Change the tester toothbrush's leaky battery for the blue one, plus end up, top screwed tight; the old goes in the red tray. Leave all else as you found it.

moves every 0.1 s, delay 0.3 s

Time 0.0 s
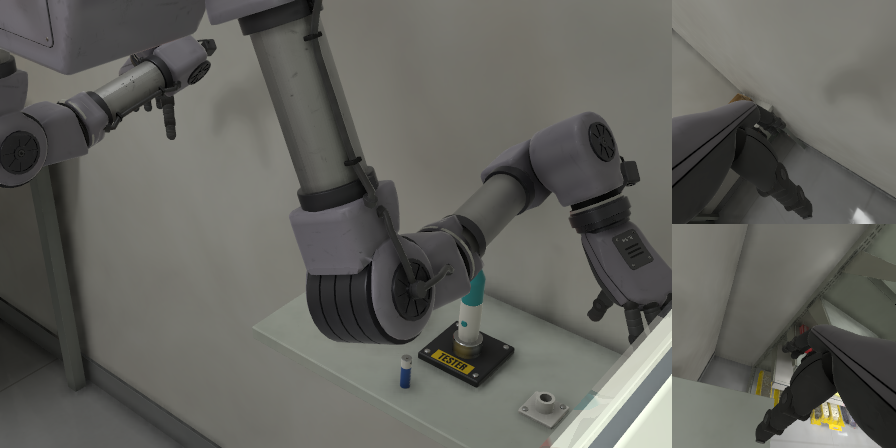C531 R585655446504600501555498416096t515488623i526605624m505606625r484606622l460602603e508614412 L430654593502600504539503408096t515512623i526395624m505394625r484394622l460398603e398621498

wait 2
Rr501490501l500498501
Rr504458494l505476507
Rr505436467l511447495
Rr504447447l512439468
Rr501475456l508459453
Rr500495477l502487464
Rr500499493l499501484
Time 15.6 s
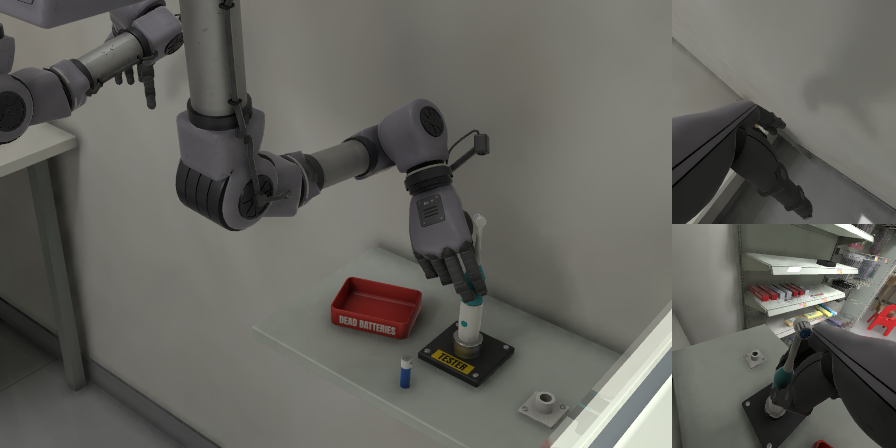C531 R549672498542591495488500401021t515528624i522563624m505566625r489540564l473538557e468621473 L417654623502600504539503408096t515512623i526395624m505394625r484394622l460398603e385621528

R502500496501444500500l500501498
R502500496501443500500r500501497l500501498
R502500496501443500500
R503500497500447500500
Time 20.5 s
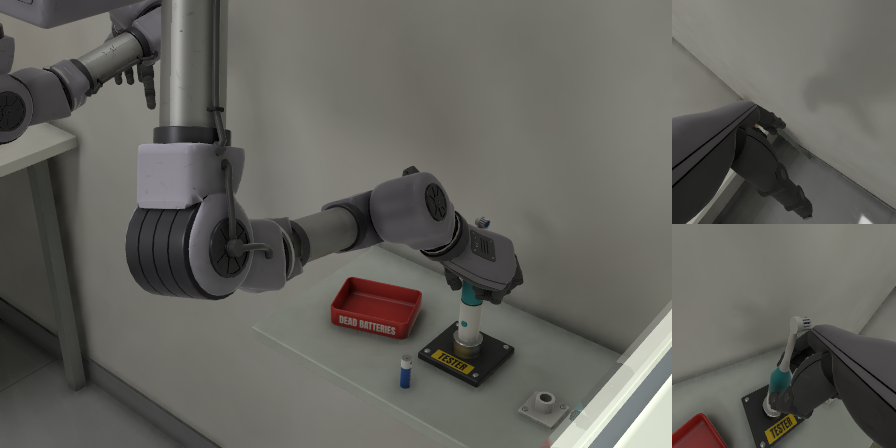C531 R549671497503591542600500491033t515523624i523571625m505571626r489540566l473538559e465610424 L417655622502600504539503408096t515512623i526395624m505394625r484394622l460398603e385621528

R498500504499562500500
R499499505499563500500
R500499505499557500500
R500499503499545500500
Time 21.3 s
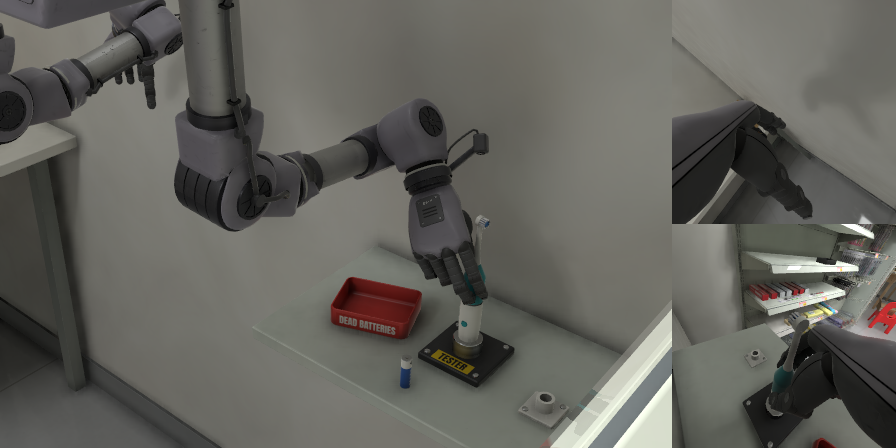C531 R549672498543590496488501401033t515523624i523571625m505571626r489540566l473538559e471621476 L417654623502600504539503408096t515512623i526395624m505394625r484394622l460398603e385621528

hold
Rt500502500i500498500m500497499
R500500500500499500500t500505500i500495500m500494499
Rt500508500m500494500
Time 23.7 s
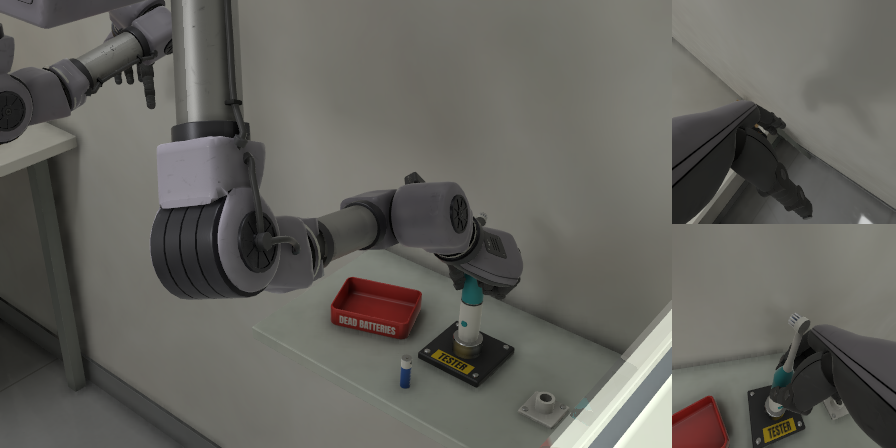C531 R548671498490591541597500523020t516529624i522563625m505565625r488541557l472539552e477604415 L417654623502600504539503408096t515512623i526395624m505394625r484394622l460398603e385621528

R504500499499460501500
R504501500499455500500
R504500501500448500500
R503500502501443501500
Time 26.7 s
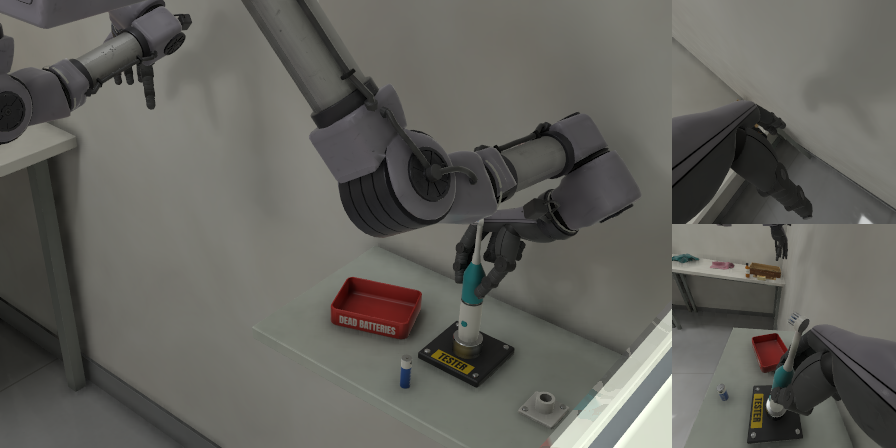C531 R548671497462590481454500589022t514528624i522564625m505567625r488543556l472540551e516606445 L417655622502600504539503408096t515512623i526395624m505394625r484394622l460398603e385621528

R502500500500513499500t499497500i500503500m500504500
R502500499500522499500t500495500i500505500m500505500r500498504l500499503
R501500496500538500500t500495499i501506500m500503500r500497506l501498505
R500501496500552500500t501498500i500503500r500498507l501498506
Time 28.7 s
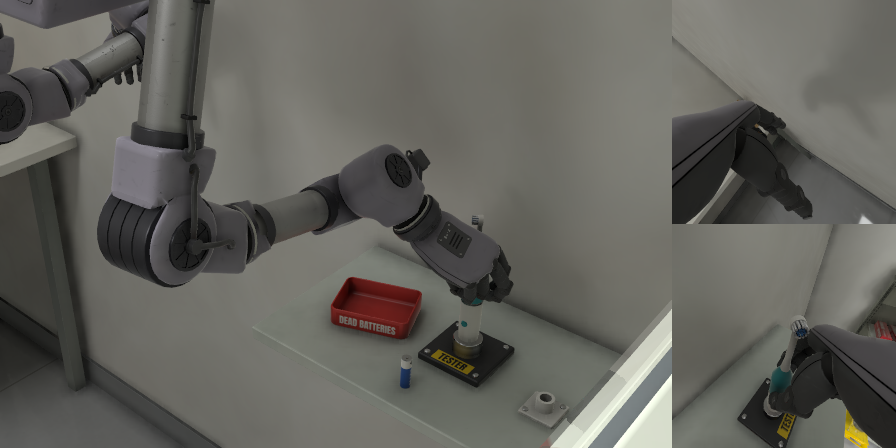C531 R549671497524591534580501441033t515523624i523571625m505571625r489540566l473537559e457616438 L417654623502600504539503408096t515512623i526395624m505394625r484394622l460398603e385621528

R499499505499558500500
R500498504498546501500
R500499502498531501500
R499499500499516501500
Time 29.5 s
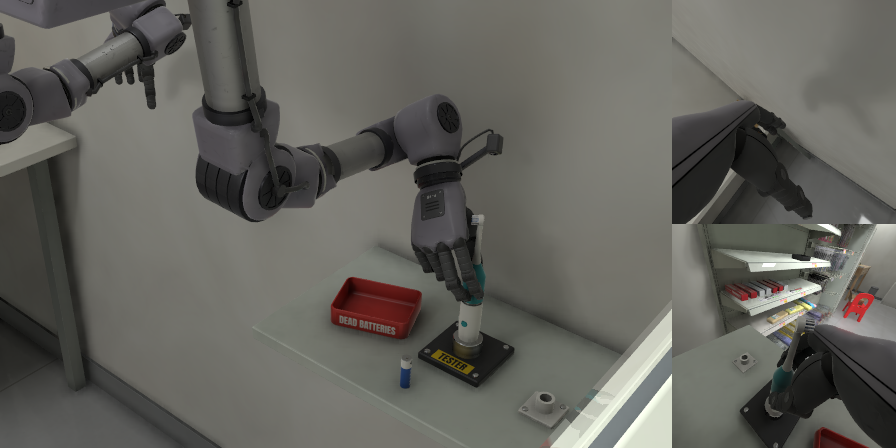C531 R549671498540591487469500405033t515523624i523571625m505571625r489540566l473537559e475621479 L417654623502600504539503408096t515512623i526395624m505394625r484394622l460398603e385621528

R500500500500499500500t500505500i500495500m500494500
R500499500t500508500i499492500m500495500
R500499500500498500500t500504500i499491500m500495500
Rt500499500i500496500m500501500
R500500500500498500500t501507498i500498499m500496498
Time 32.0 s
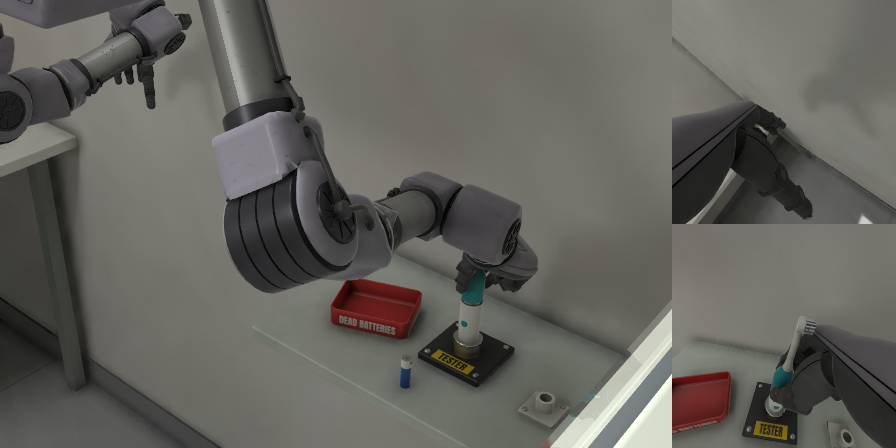C531 R548671498471591531574500567020t515529624i522563625m505566625r488543556l472540551e494596410 L417654623502600504539503408096t515512623i526395624m505394625r484394622l460398603e385621528

R503500502501444501500
R502499503501444501500
R502499503500456501500t503539481i498480493
R502499502499471501500
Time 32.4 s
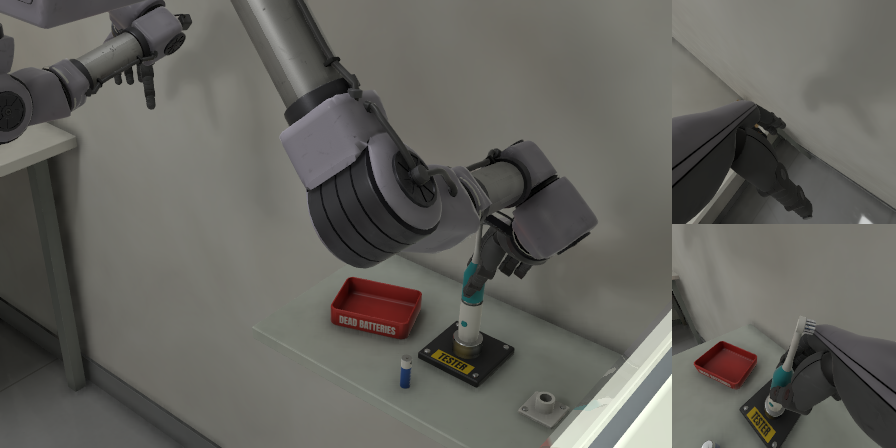C531 R548671498460591511529501596020t516529624i522564624m505566625r488543556l472540551e510596420 L417655623502600504539503408096t515512623i526395624m505394625r484394622l460398603e385621528

R502499501499485500500
hold
Rt502538482i499481492
Rt502537483i499481493m500481492
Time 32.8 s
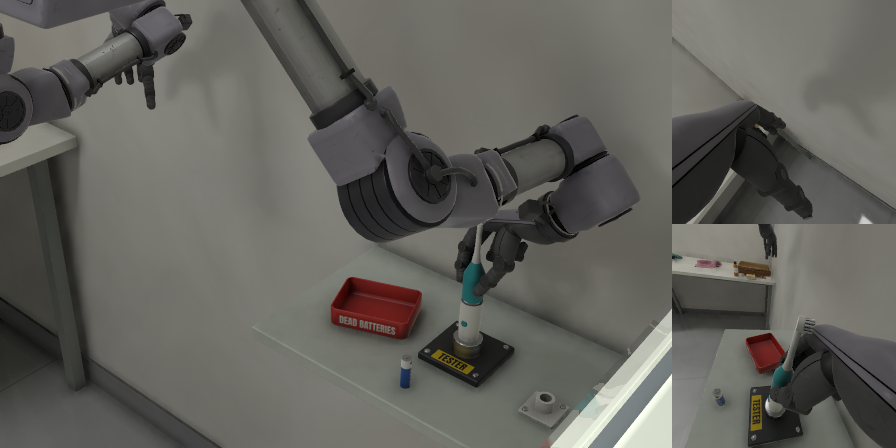C531 R548671497461591483458499591020t516529624i522564625m505566625r488543556l472540551e516605442 L417655623501600504539503408096t515512623i526395624m505394625r484394622l460398603e385621528

R501500500500500500500
hold
hold
hold
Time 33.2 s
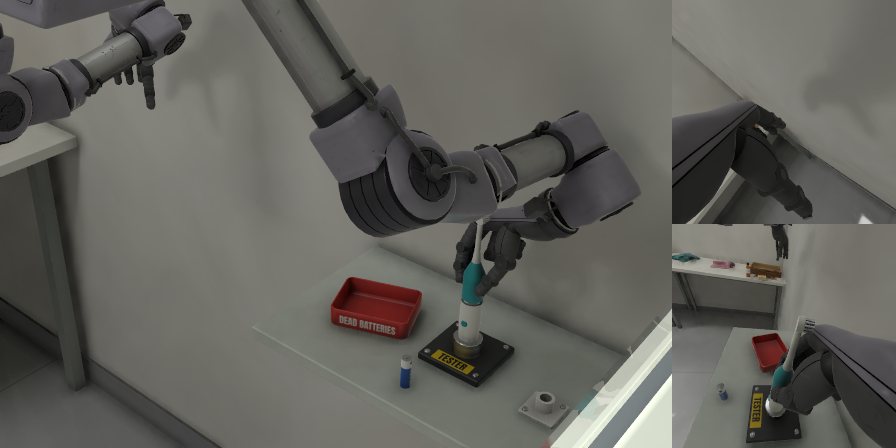C531 R548671497462591480454500589020t515529624i522564625m505566625r488543556l472540551e516606445 L417655623502600504539503408096t515512623i526395624m505394625r484394622l460398603e385621528

R502500501t502532487i499484494m500483493
R502500501499502500500t501516495i499492498m500492497
Rt500499500i500500501m500499500
R503500501500502500500i500501500m500501500
R502500501500503500500
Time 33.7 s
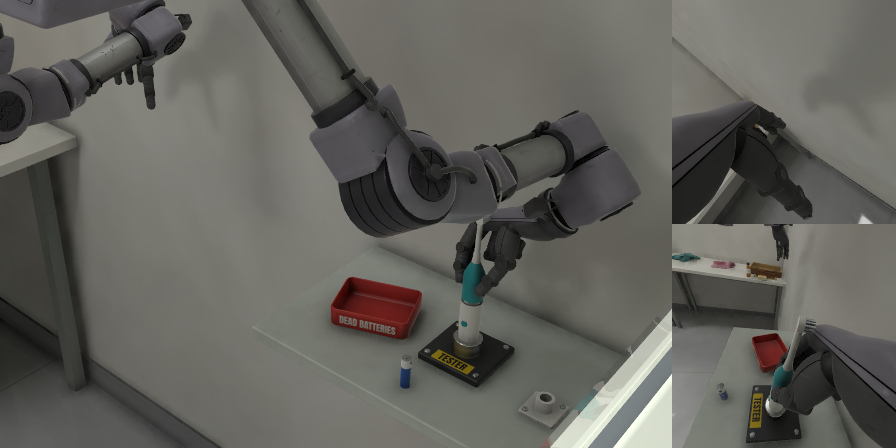C531 R548671497463591481453500589021t514529624i522564625m505566625r488543556l472540551e516606444 L417655623502600504539503408096t515512623i526395624m505394625r484394622l460398603e385621528

R502500500500506501500t499500500i500501499m500501500
R501500499500513501500t499499500i500501500m500502500
R501500498500523500500t500495500i501505500m500506500r500499502l500499501
R501500497499538499500t500495500i501506500m500504500r500499505l500499504
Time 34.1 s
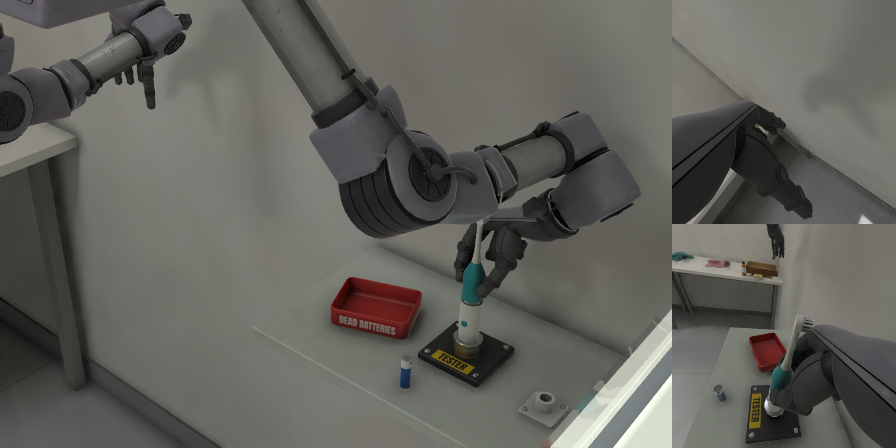C531 R549671498462591482457500590025t515526624i522566625m505568625r488543556l472540551e516605444 L417655623502600504539503408096t515512623i526395624m505394625r484394622l460398603e385621528

R500500496499552500500m500501500r500497507l501497505
R499501495500554500500t500499500i500501500r500498507l501498506
R498501496501551500500t500501500
R498500499501546499500r500500503l500500503
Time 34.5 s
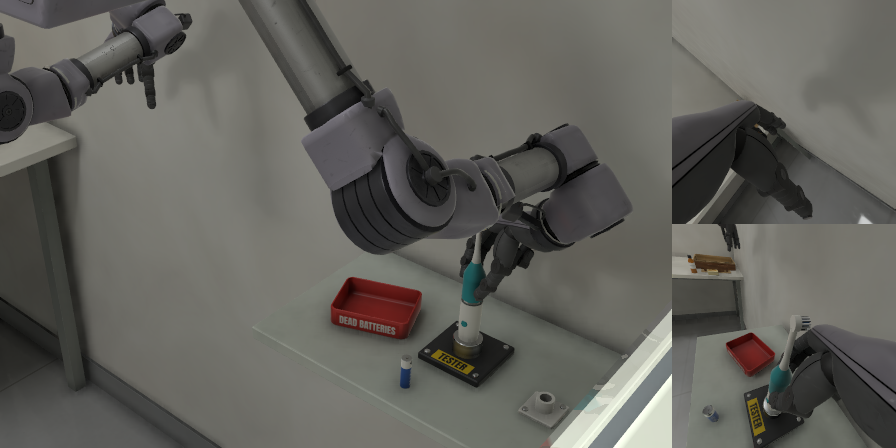C531 R549671498458591498498502600035t515522624i523571625m505573626r488542559l473539553e514601431 L417654623502600504539503408096t515512623i526395624m505394625r484394622l460398603e385621528

R497499499501542499500i500499500r500500502l500500502
R497499500501539499500
R497500500501539499500
R497500500501539499500
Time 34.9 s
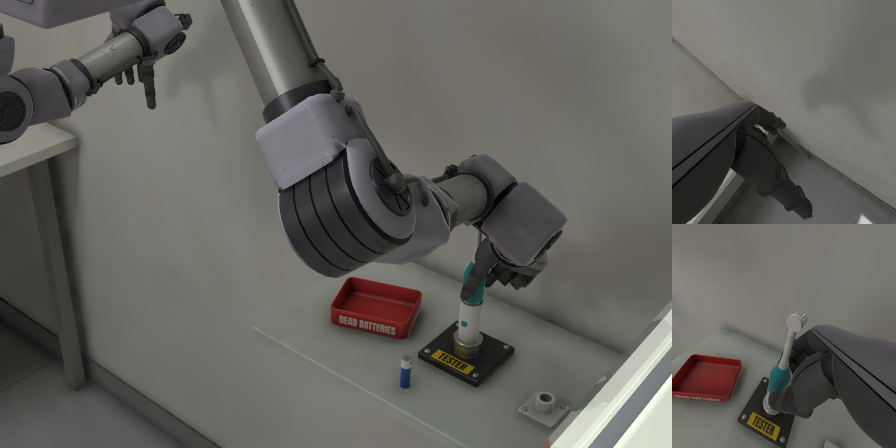C531 R549671497466591525563502578034t515522624i523571625m505571626r489540565l473537558e503594411 L417655623502600504539503408096t515512623i526395624m505394625r484394622l460398603e385621528

R497500500500541499500
R497501500500544499500
R497501501500551499500
R497501501499558500500
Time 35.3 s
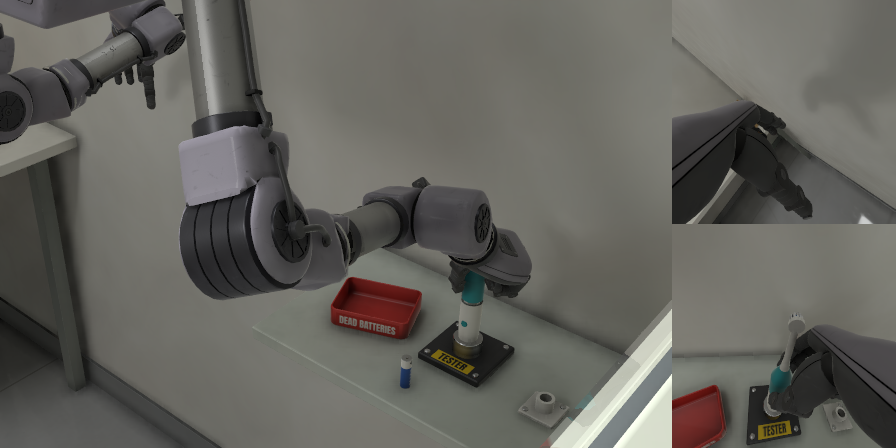C531 R549671497486591540595501532033t515523624i523571625m505571626r489540566l473537559e481602412 L417654623502600504539503408096t515512623i526395624m505394625r484394622l460398603e385621528

R497501503499561500500
R497500503499563499500
R497500504499563499500
R498500504499561499500
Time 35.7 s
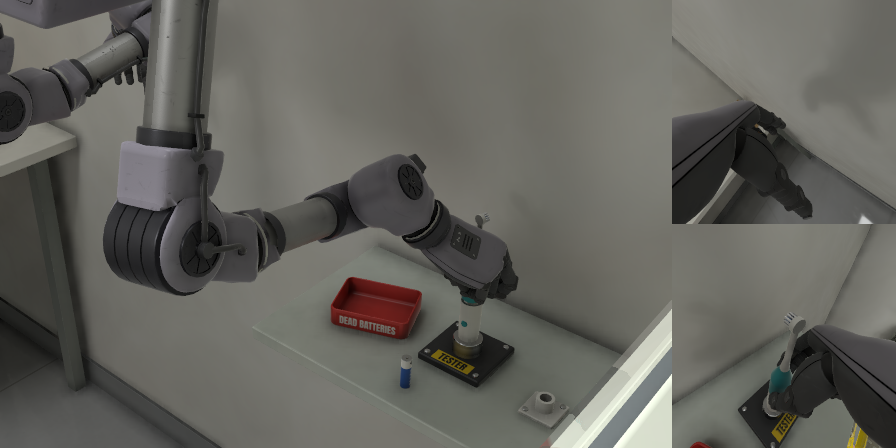C531 R549671497516591539592501460033t515523624i523571625m505571626r489540566l473537559e460613430 L417655623502600504539503408096t515512623i526395624m505394625r484394622l460398603e385621528

R499500504499562500500
R500499505499558500500
R500498504498545501500
R500498502498530501500
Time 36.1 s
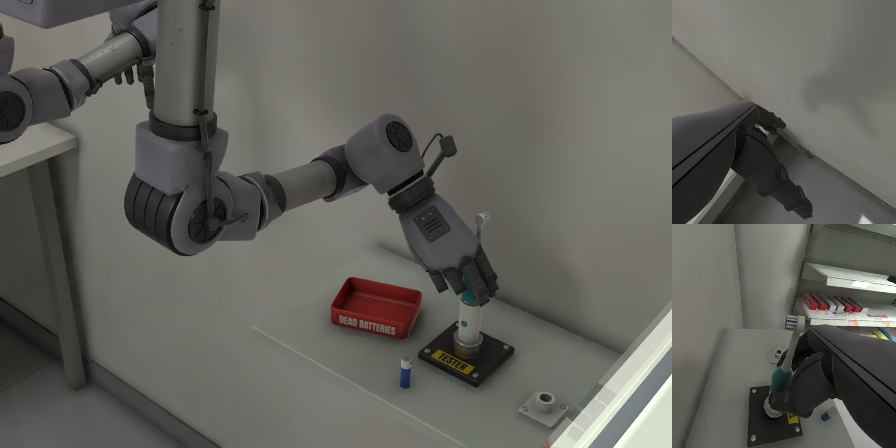C531 R549671497541591512527501404033t515523624i523571625m505571626r489540566l473537559e458621461 L417654623502600504539503408096t515512623i526395624m505394625r484394622l460398603e385621528

R499499500499516501500
hold
hold
hold
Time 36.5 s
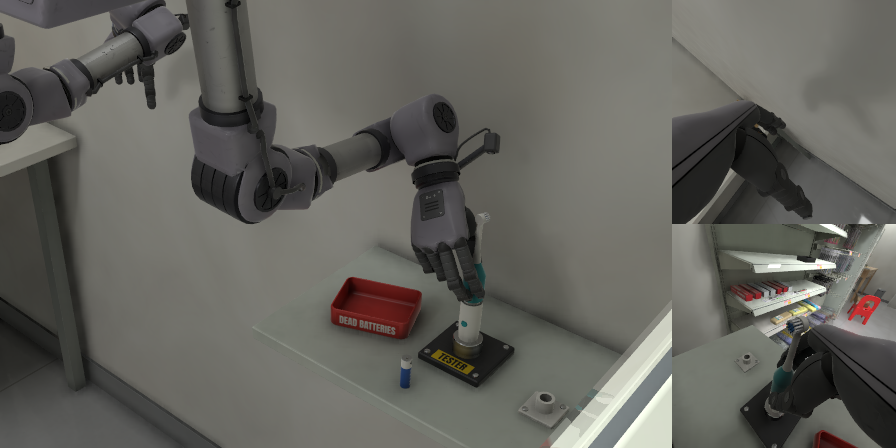C531 R549671498541590487470500404033t515523624i523571625m505571626r489540566l473537559e474621478 L417654623502600504539503408096t515512623i526395624m505394625r484394622l460398603e385621528

R501500501500499500500t500502500i500498500m500497500
Rt500506500i499494500m500495500
R500500500500499500500t500509500m500494500
R499500500500499500500t500505500i500495500m500494500
R499500500500498500500t500499500i500495500m500499500
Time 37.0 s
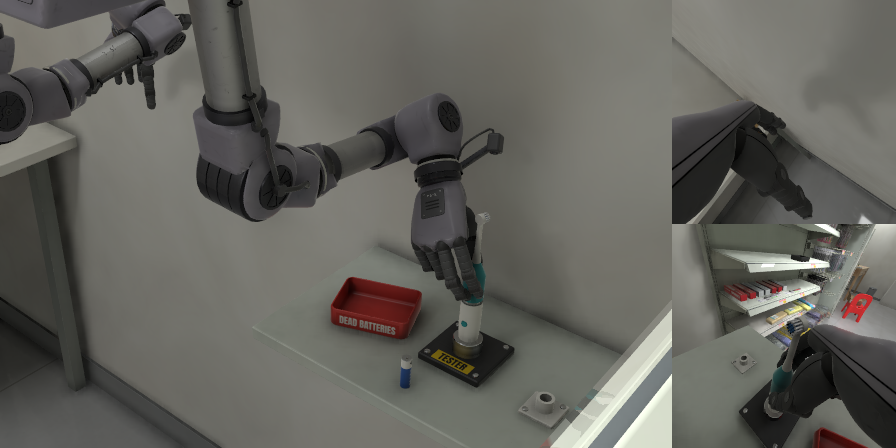C531 R549671498540591486469500405033t515523624i523571625m505571626r489540566l473537559e475621479 L417655623502600504539503408096t515512623i526395624m505394625r484394622l460398603e385621528

R500500500500497500500t501509498i500496499m500495498
R500500500500491500500t502526491i499489496m500488494r500500497l500501498
R500500499500482500500t505541482i499482493m500481491l500500497
R499500498501467500500t505542480i498480492m500479490r500500497
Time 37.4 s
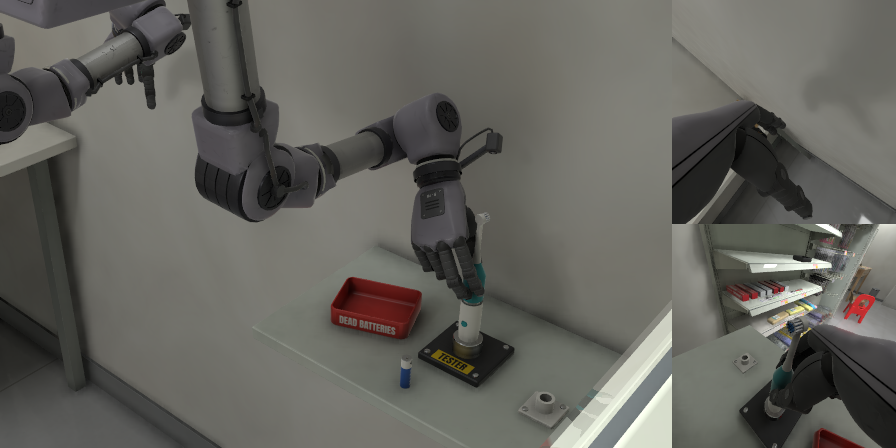C531 R549671498540591487470500405025t515526625i522566626m505567626r489540566l473537559e475621479 L417654623502600504539503408096t515512623i526395624m505394625r484394622l460398603e385621528

R499500496501453500500t505541480m500478490r500500497l500500498
R500500495500445500500i498480492r500500497l500500498
R500500495500444500500l500500498
R501500495500444499500t505540480i499482493r500500497l500500498
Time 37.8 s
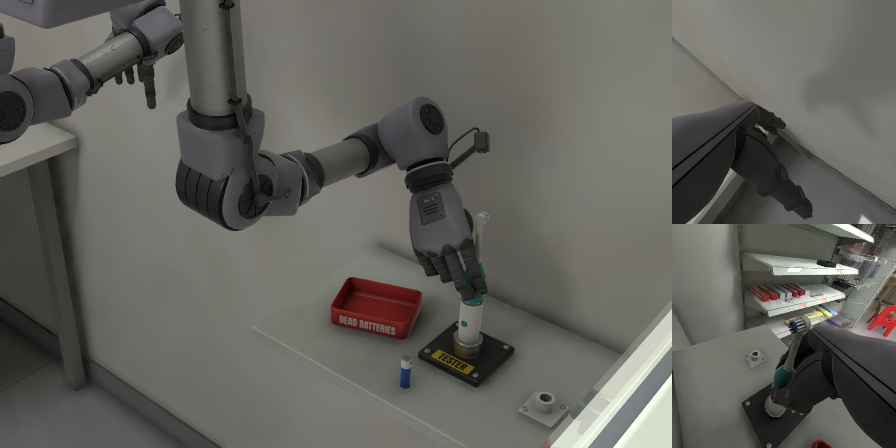C531 R549671498542591499497500400020t515530624i522563625m505566625r489540563l473537557e468621473 L417654623502600504539503408096t515512623i526395624m505394625r484394622l460398603e385621528

R502500496500443499500t505539481m500479491l500501498
R502500496500444500500t504538482i499484494m500481491r500501497l500501498
R503500496501445500500t504536483m500481492l500501498
R504500497501448500500t503535484i499485494m500482492
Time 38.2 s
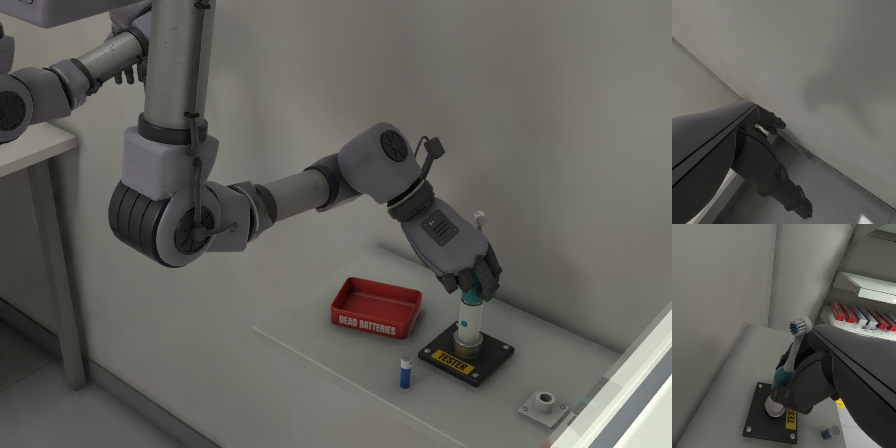C531 R549671498530591529569501428020t515529624i522562625m505566625r489540560l473537554e455619449 L417654623502600504539503408096t515512623i526395624m505394625r484394622l460398603e385621528

R504500497500450500500t503535485i499485495m500483493r500501499l500501499
R504500498500453500500l500501499
R504500498500458500500
R504500498500461500500r500501499l500501499
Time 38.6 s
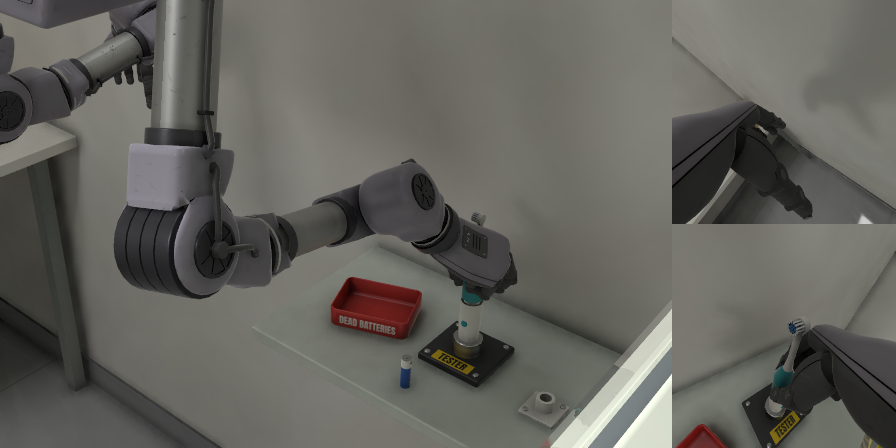C531 R549671498504591542599500489020t515529624i522563625m505565625r488541557l473539552e466610423 L417654623502600504539503408096t515512623i526395624m505394625r484394622l460398603e385621528

R504500499500462501500
R504501499499461501500
R504500500499460500500t503534486i499485495
R504500500500455500500
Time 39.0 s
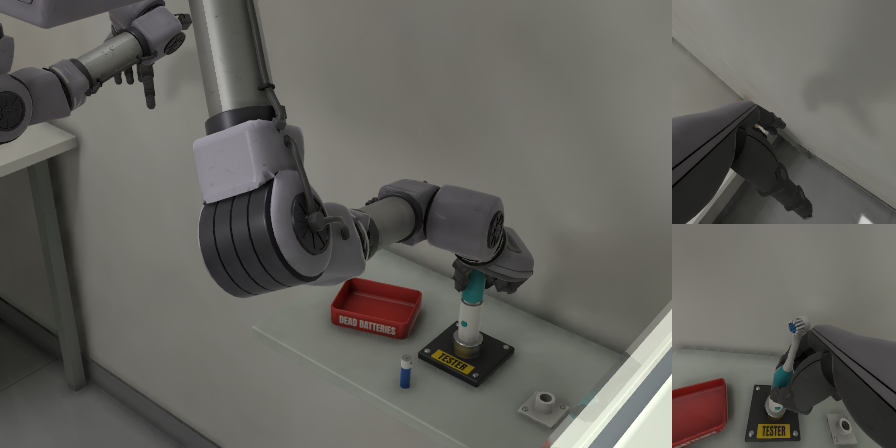C531 R548671498476591535582500557020t515529624i522563625m505566625r488542556l472540551e488599410 L417654623502600504539503408096t515512623i526395624m505394625r484394622l460398603e385621528

R504500501500448501500
R503499502500445501500t501534485
R503498503500446501500
R502497503500457501500
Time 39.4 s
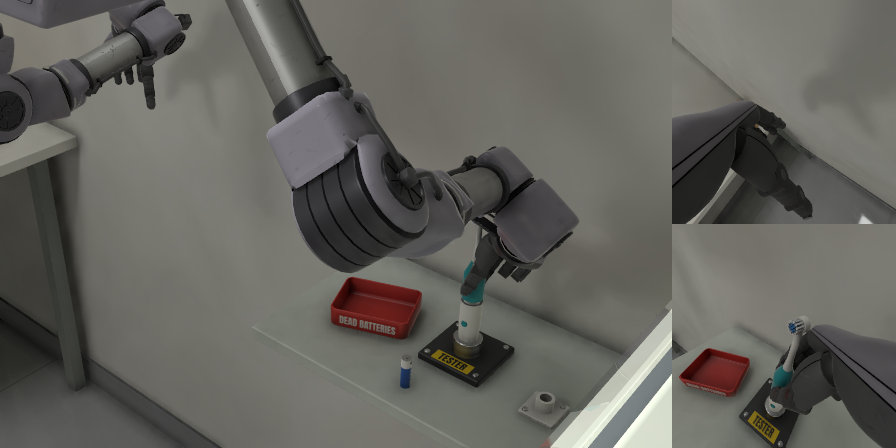C531 R548671498461591515537501593020t516529624i522563625m505566625r488543556l472540551e508594415 L417655623502600504539503408096t515512623i526395624m505394625r484394622l460398603e385621528

R501497502500470501500
R501496501500485500500
R502495501
Rt505532486m500481491
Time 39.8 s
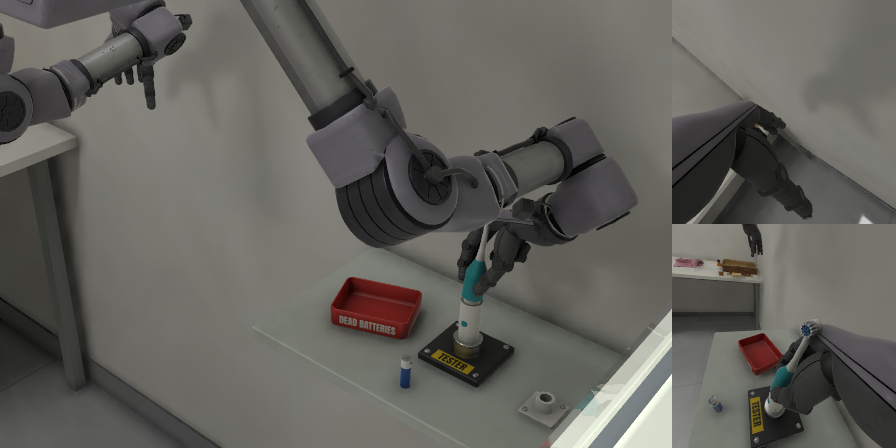C531 R549670498460591486466500594020t514529624i522563625m505566626r488543556l472540551e516604439 L417654623501600504539504408096t515512623i526395624m505394625r484394622l460398603e385621528

hold
hold
R499500500
R500499500
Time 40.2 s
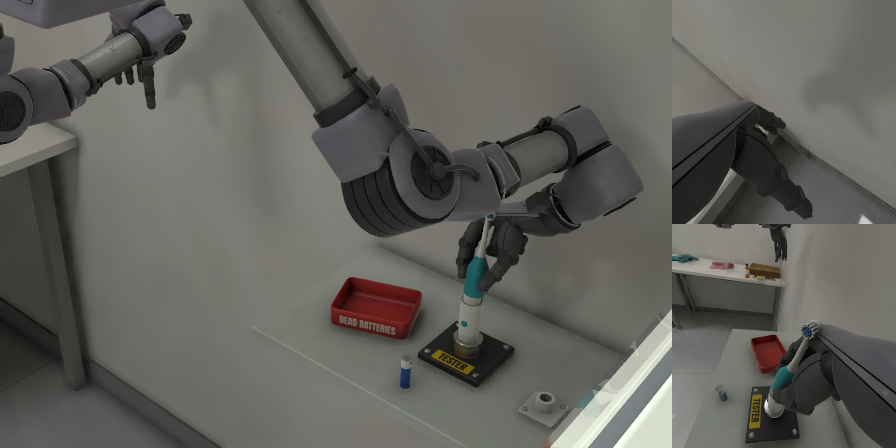C531 R549669498462591481454500589020t512530624i522563625m505567626r488543556l472540551e517605444 L417654623502600504539503408096t515512623i526395624m505394625r484394622l460398603e385621528

R500490500
R501480500t506532487
R507475498500508499500
R514478496500519499500
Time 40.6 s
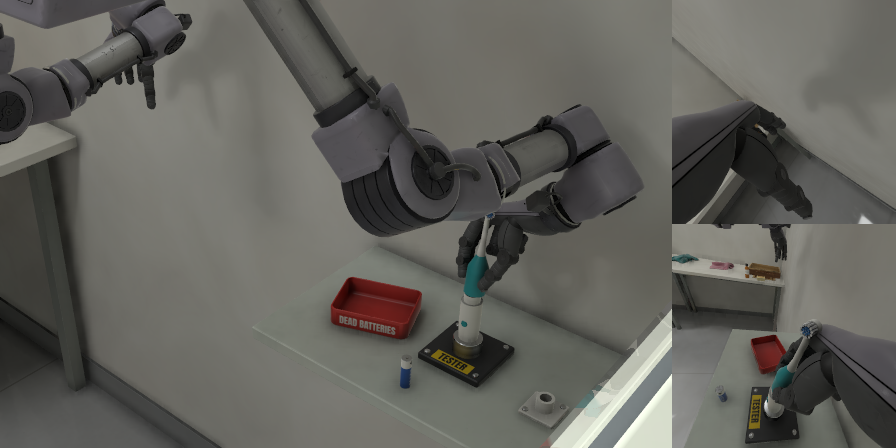C531 R549669498462591481454500589020t513530624i522563625m505567626r488543556l472540551e517605444 L417654623502600504539503408096t515512623i526395624m505394625r484394622l460398603e385621528

R521494494499529499500
R526512494500536498500
R528523493500540498500
R528525492500541497500
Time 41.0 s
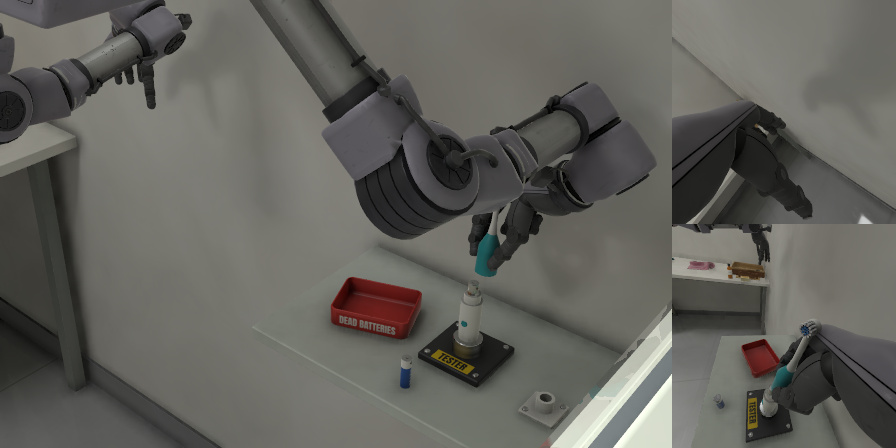C531 R553659497461591487470501595020t513530624i522563625m505567626r488543556l472540551e520599434 L417655623502600504539503408096t515512623i526395624m505394625r484394622l460398603e385621528

R528525493500540497500
R528526493499541496500
R527527492499541496500t506532487
R526530493500541496500
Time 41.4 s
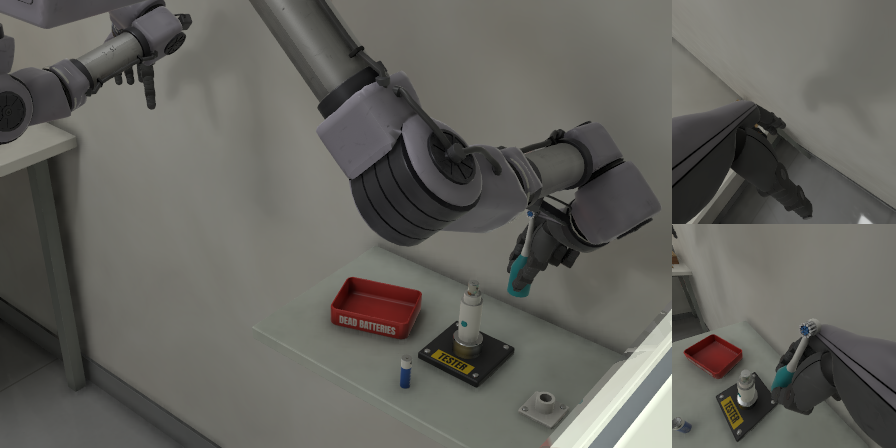C531 R564668495462592508526502597020t513530624i522563625m505567626r488543556l472540551e518594424 L417654623502600504539503408096t515512623i526395624m505394625r484394622l460398603e385621528

R523537494500536497500
R519543496500529497500
R511539499499518498500
R504531500
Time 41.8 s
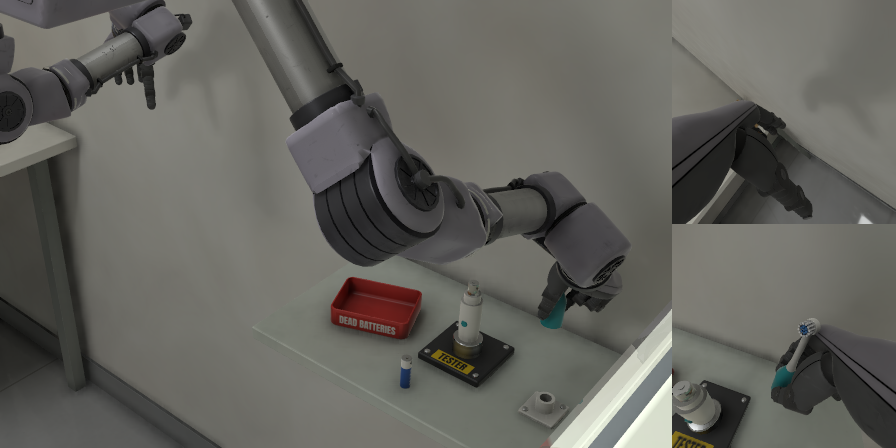C531 R576679493475593526574501567020t514530624i522563625m505567626r488543556l472540551e510598422 L417655622502600504539503408096t515512623i526395624m505394625r484394622l460398603e385621528

R501520500499502499500
R500513499
R500508499
R500505500
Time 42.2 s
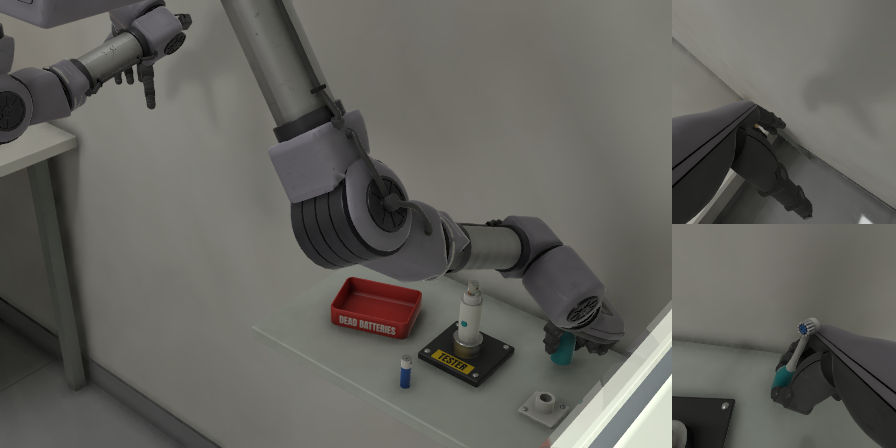C531 R580694492483594530587500550020t515530624i522563625m505567626r488543556l472540551e504608434 L417654623502600504539503408096t515512623i526395624m505394625r484394622l460398603e385621528

hold
R500502500
Rt505533486i499484494
hold
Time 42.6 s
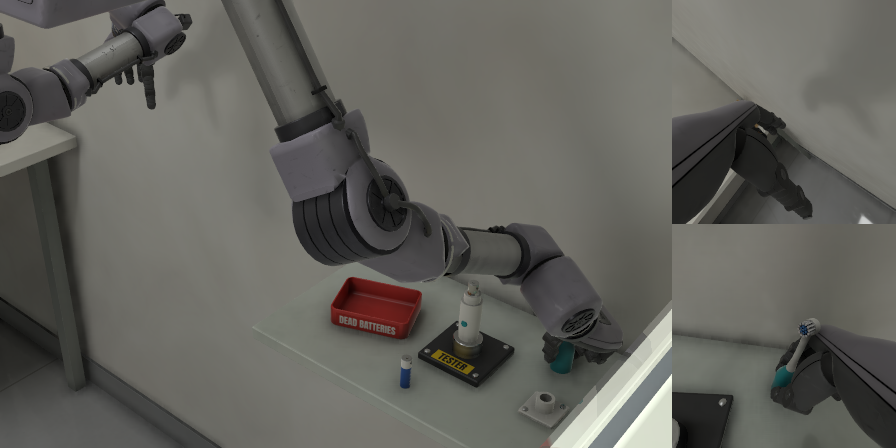C531 R580697492483594530587499550020t515529624i522563625m505566625r488543556l472540551e505609437 L417655623502600504539503408096t515512623i526395624m505394625r484394622l460398603e385621528

R500500500
hold
hold
hold
R499501500t504531488i499486495m500483493
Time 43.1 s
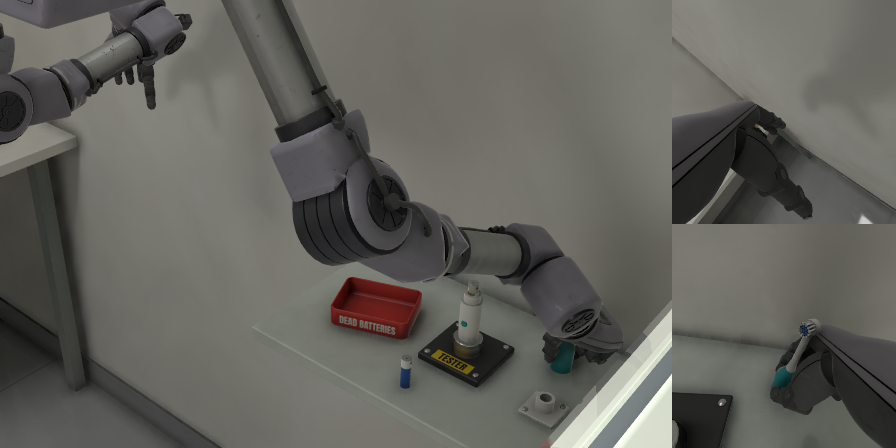C531 R581697492484594530587499550020t515529624i522563625m505566625r488543556l472540551e505609437 L417655623502600504539503408096t515512623i526395624m505394625r484394622l460398603e385621528

R499502500t501515496i500494498m500492497
Rt500499500i500501500m500499500
Rm500501500
Ri500501500
Rt500500499m500501500
Rt500499500i500502500m500502500
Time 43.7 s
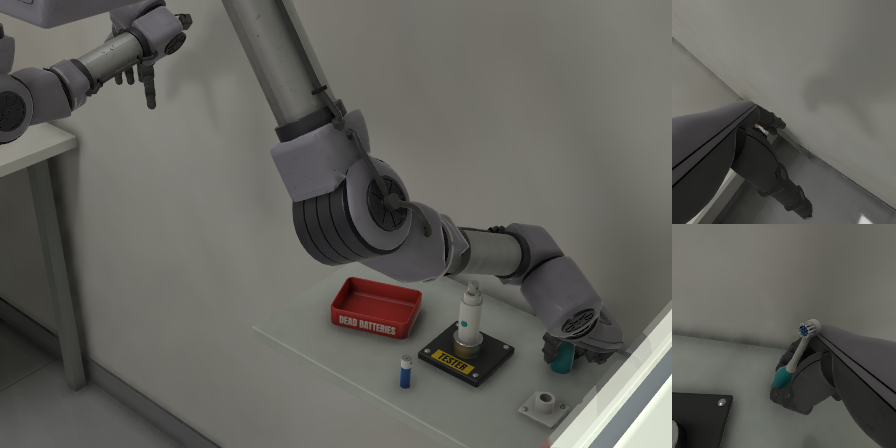C531 R581697492484594530587499550022t515528624i522563625m505566625r488543556l472540551e505609437 L417654623502600504539503408096t515512623i526395624m505394625r484394622l460398603e385621528

Rt500494500i501506500m500506500r500499502l500499501
Rt500494500i501507500m500507500r500499505l500499504
R501498499t500496500i500505500m500504500r500497506l501498506
R502489496m500499500r500498506l500498506
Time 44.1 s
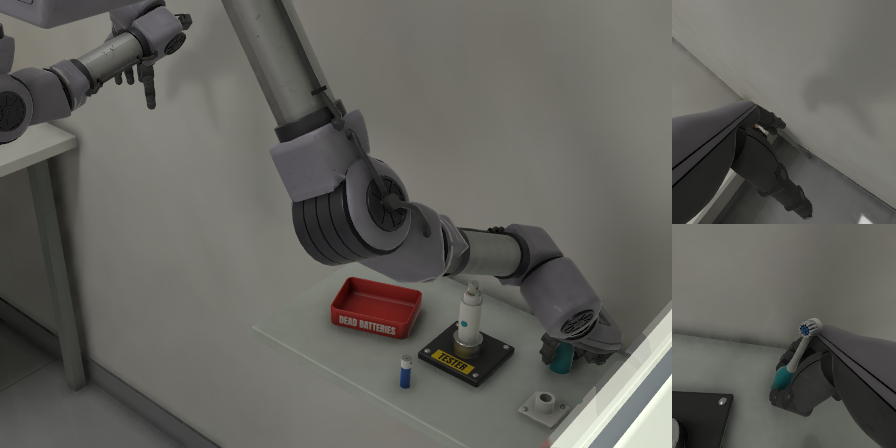C531 R580697492483594530587500550025t515526624i522565625m505568625r488543556l472540551e504609437 L417655623502600504539503408096t515512623i526395624m505394625r484394622l460398603e385621528

R504477492t500501500r500499505l500499504
R507463487r500500504l500500503
R508451484500501500500l500500502
R504443483501502500500
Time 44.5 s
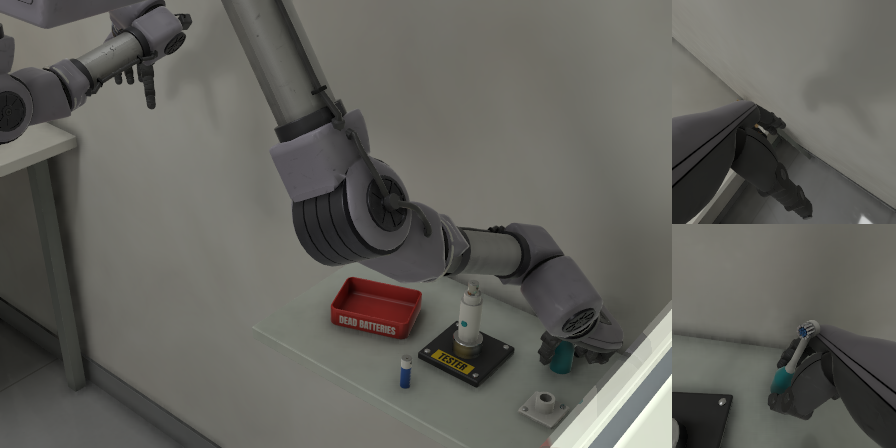C531 R581695492483594530587499550036t515521624i523571625m505574625r489540562l473538556e505609435 L417654623502600504539503408096t515512623i526395624m505394625r484394622l460398603e385621528

R494444487501504500500r500500501
R473459498502509501500
R454476509503513502500
R440487515504516503500
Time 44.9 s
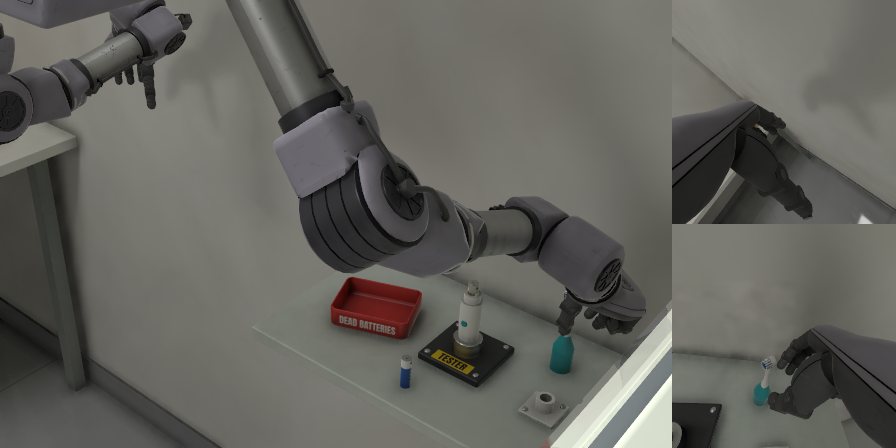C531 R583676486484594530588499548034t515522624i523571625m505572625r489540565l473538559e507597419 L417654623502600504539503408096t515512623i526395624m505394625r484394622l460398603e385621528

R439491517504516502500
R447501518504515501500
R459514520503511501500
R476521517502506501500
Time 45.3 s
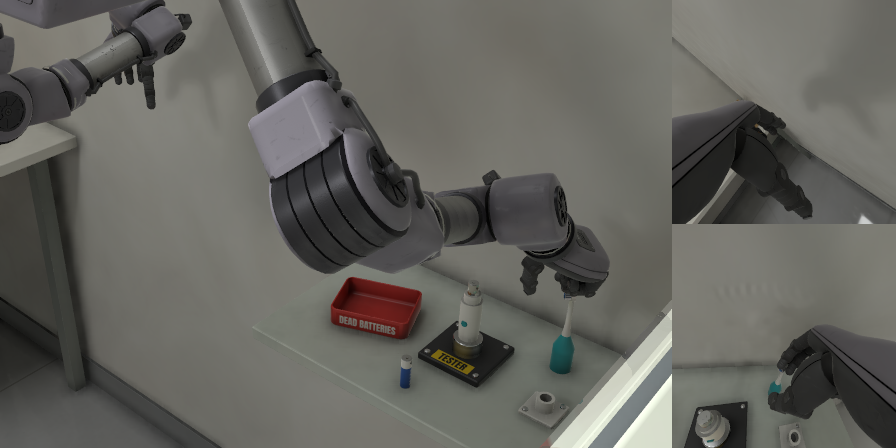C531 R567664488488593535594500533034t515522624i523571625m505572625r489540566l473538559e499590405 L417655623502600504539503408096t515512623i526395624m505394625r484394622l460398603e385621528

R490519512
R498514506
R499509504
R499505502
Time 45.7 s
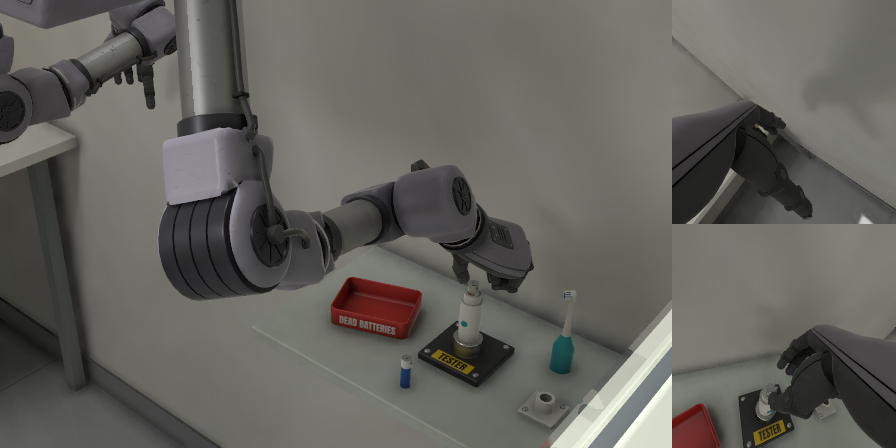C531 R550667496493591540599500517034t515522624i523571625m505572625r489540566l473538559e475603413 L417654623501600504539504408096t515512623i526395624m505394625r484394622l460398603e385621528

hold
hold
Rm500499500
Rt500504500i500496500m500495500
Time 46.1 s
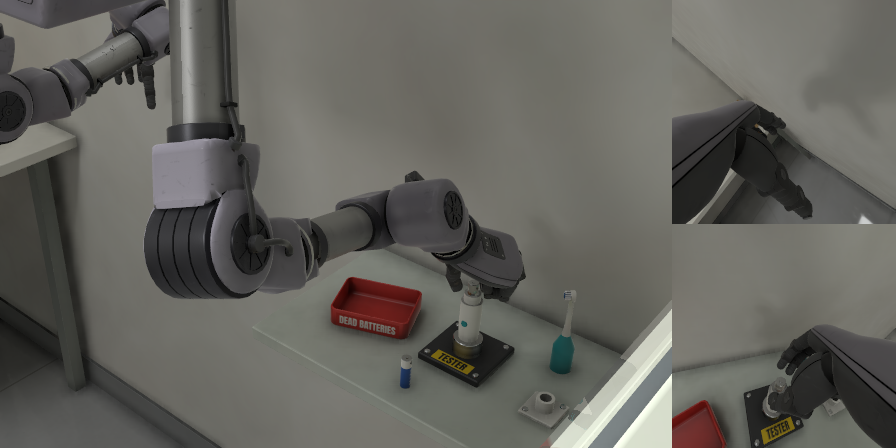C531 R549672498493591540599500517034t515522624i523571625m505572625r489540566l473538559e472607418 L417654623502600504539503408096t515512623i526395624m505394625r484394622l460398603e385621528

hold
Rt500504500i500496500m500495500
Rt500504500i500496500m500495500
Ri500496500m500495500
Rt500503500i500496500m500495500
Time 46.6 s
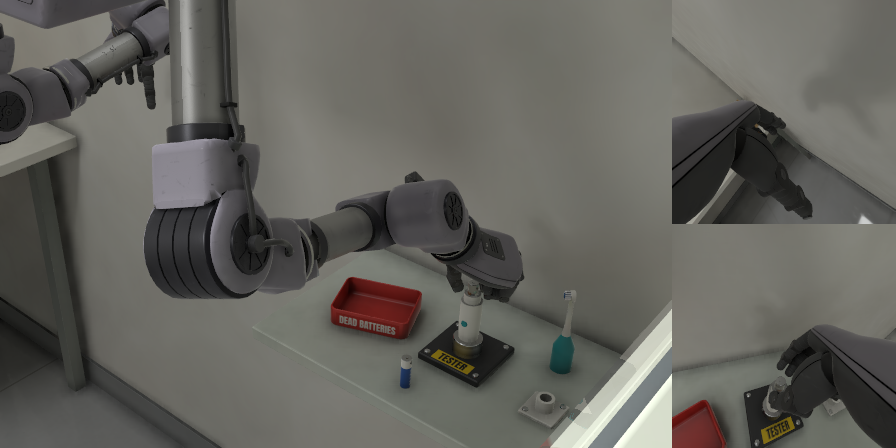C531 R549672498493591540599500517029t515525624i522569625m505568625r489540566l473538559e472607418 L417655623502600504539503408096t515512623i526395624m505394625r484394622l460398603e385621528

Rt500503500i500496500m500495500
Rt500504500i500496500m500495500
Rt500504500i500496500m500494500
Rt500504500i500495500m500494500
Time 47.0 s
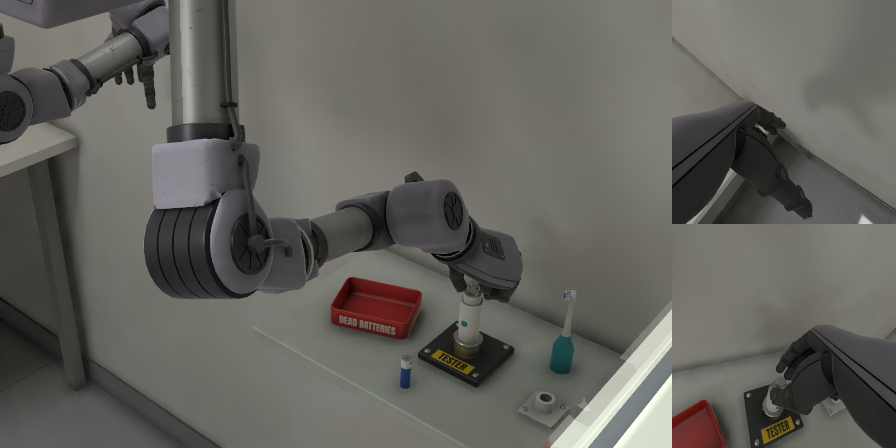C531 R549672497493591540599500517020t515528624i522564625m505562626r489540566l473538559e472607418 L417654623502600504539503408096t515512623i526395624m505394625r484394622l460398603e385621528

Rt500504500i500495500m500494500
Rt500499500i500495500m500500499
Ri500495500
Rt500504499i500499499m500496498
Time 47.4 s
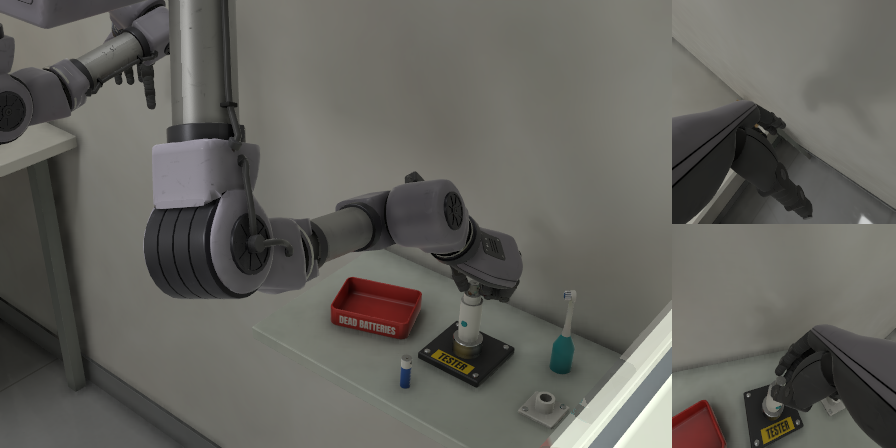C531 R549672497493591540599500517011t515532624i522559625m505557626r489540566l473538559e472607418 L417655623502600504539503408096t515512623i526395624m505394625r484394622l460398603e385621528

Rt501516496i500496498m500491497r500500498l500500499
Rt502522493i499493497m500488496r500500497l500500497
Ri499491497m500488495
R500500500t502522492i499490496m500487494r500500497
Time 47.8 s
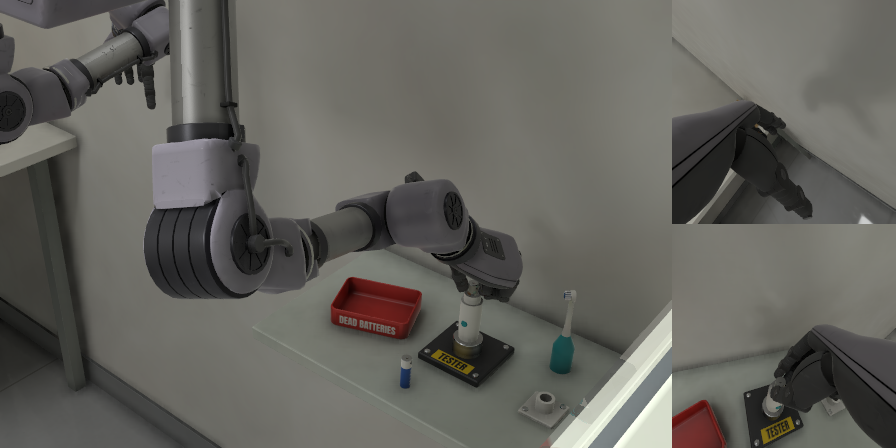C531 R549672497493591540599500517010t515531625i521555626m505557625r489540566l473538559e472607418 L417655623502600504539503408096t515512623i526395624m505394625r484394622l460398603e385621528

R500492500t503524491i499489496m500486493r500500497l500500498
R499481501t503526490i499489495m500486493l500500498
R493473506500497500500r500500497l500500498
R484474513500493501500l500501498
